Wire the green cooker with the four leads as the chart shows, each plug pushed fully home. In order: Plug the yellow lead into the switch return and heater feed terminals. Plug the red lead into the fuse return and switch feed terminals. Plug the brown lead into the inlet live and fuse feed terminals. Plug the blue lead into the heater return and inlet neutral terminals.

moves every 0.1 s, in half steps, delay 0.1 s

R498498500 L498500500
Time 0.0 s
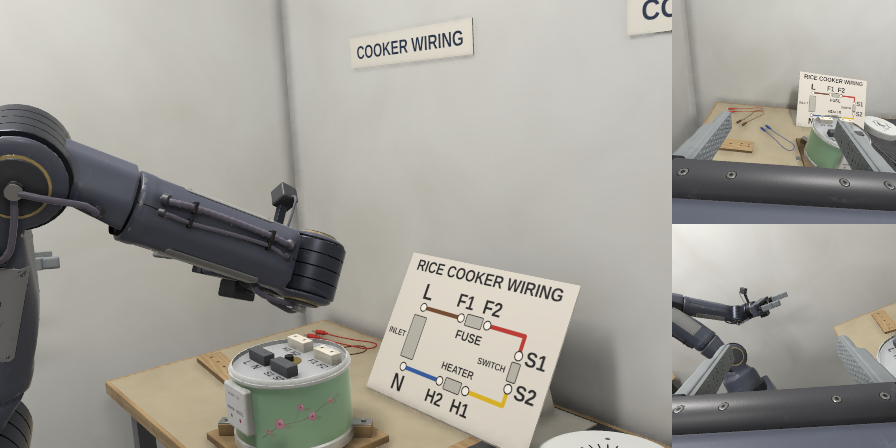C510 R451545485432507573570539560110e428505410 L370559569589507545546492412110e311501485

B503502498
B510508492
B520515483
B529523475
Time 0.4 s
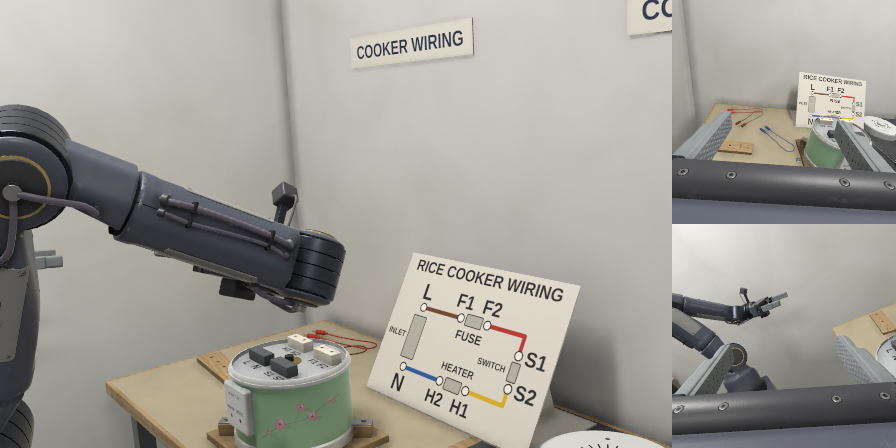C510 R452545486434507574571538560110e428505412 L372558571589507544545492411110e312501488

B539529468
L500500504 B546535462
B551537458
B554540455
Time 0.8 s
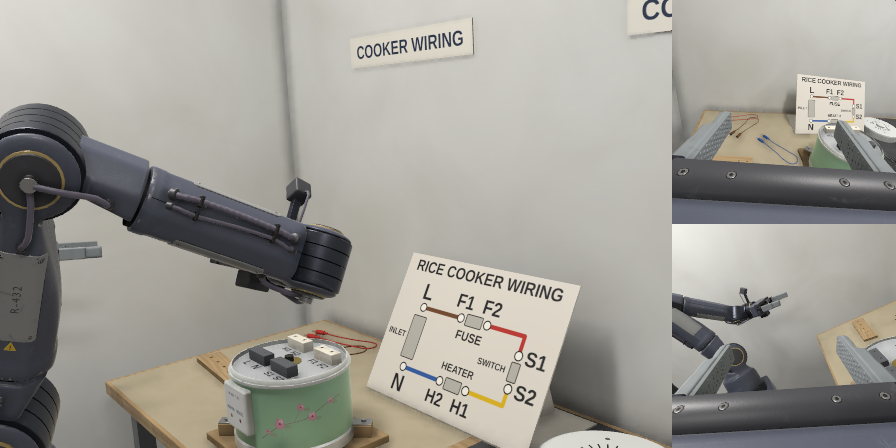C510 R458545497441507580576539552110e428505423 L387558589593507535536492407110e319501509

R500500502 B554540456
B552539457
B549536459
B544532463
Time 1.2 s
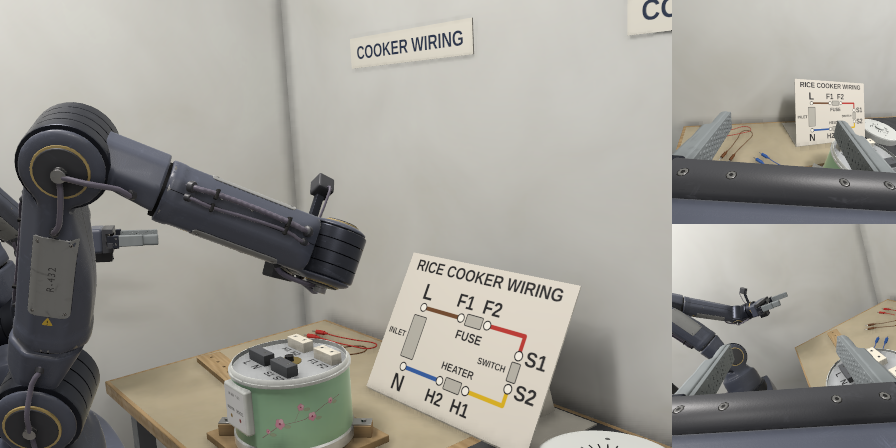C510 R469545511452507587582539542110e429505441 L410559611597507523524492403110e332501540

B536527470
B528521477
B517514485
B507506494
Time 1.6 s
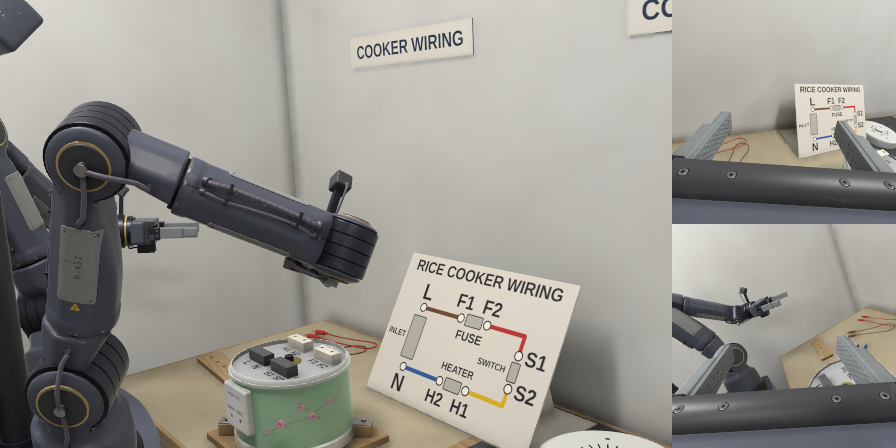C510 R477545519459507591585539535110e431505453 L426559623599507515516492402110e343501560

hold
hold
hold
hold
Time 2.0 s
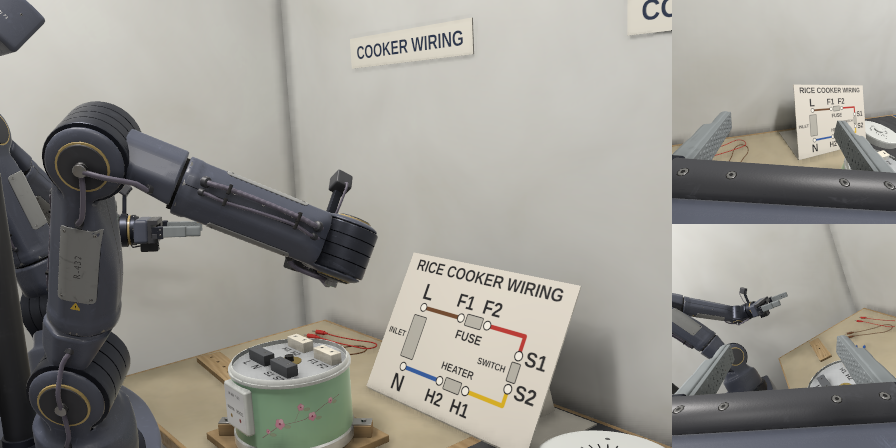C510 R477545518459507591585539535110e431505455 L426558623599507515515492402110e345501563

hold
hold
hold
R504510500504506498494
R508522499508516497481
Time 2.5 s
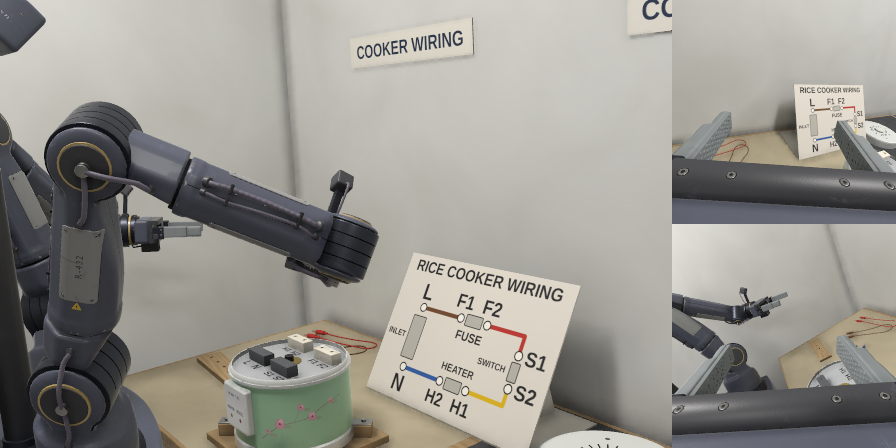C510 R477545519459507591585539535110e432505455 L427559624599507515515492402110e345501563

R516536500511526495500
R520548500511532493468
R528566497507538491500
R530578497503540492468
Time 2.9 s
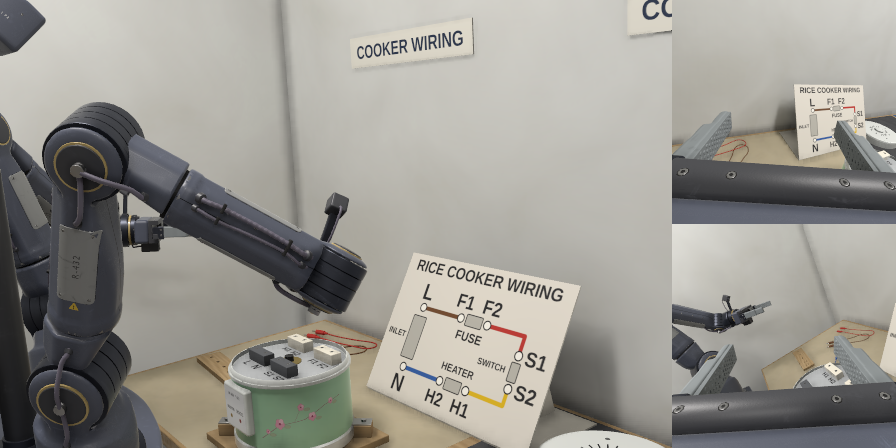C510 R480552519475501597591533523097e432505454 L427559624599507515515492402110e345501563

R532584496497540492500
R532588494489538495484
R530588495483536496500
R529590493479536496487
